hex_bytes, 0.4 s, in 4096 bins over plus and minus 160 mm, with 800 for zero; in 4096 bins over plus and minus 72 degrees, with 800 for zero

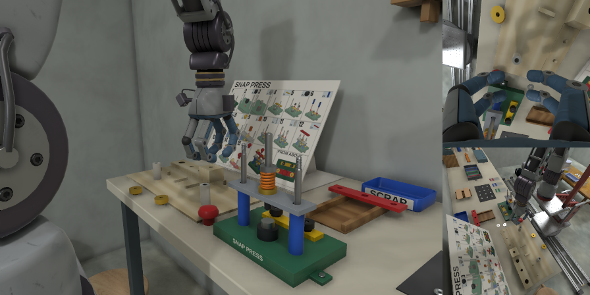R -22 171 639, 0 100 0, 57 0 82, 32, tips 18 -24 131, 18 24 131, -18 24 130, -18 -24 131. Camera 1104, -1 22 97, 100 2 0

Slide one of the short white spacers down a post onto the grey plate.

8268099C0800800800BFE800800800800800800800800800800800800
